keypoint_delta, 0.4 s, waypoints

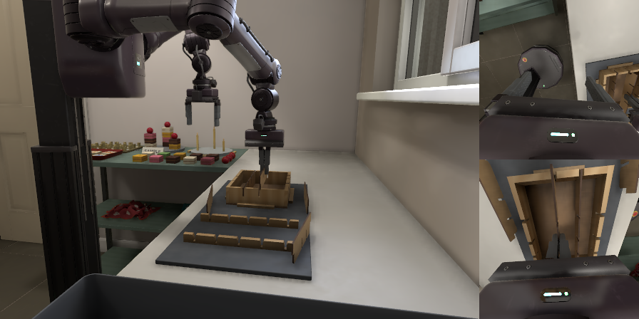R 75 214 925, 0 100 0, -98 0 19, 2. L -136 91 1173, -1 100 0, 89 0 -46, 110. Base. Camera 301, 0 19 98, 100 0 0

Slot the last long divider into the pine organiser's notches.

R500511500495500501504500499 L500500500500500500500500500 B500500500
